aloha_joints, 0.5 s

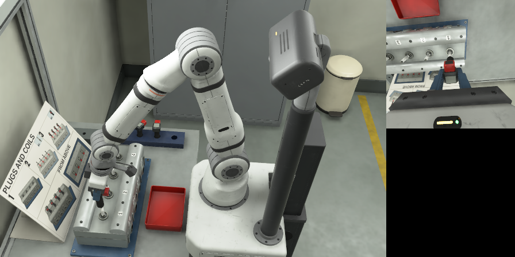R joints -14 9 134 -7 25 20, 450 83 249, 21 0 -98, 0 100 0, 32. Torso joints 605. Base. Camera 131 856 1341, 3 -70 -71, -100 -7 2
[-0.238, 0.162, 2.345, -0.117, 0.428, 0.341, 0.29, 0.605, 0.000, 0.000, 0.000]

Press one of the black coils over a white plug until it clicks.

[-0.237, 0.274, 2.378, -0.173, 0.283, 0.400, 0.00, 0.605, 0.000, 0.000, 0.000]
